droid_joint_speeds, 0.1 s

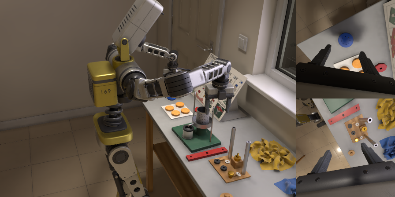R joints -20 119 27 113 -63 83 -46, 370 -335 321, 0 0 -100, 98 -18 0, 80. L joints 74 64 -90 92 -98 77 82, 444 365 98, -1 0 -100, 80 -60 -1, 76. Torso joints 465. Base. Camera -305 -1435 1074, 27 83 -48, 95 -31 -1

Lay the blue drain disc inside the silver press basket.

[0.01, 0.00, 0.00, -0.01, 0.01, 0.02, -0.01, 0.27, -0.12, -0.20, -0.22, -0.33, -0.04, -0.36, 0.06, 0.31, -0.007, 0.000, 0.000, 0.00]
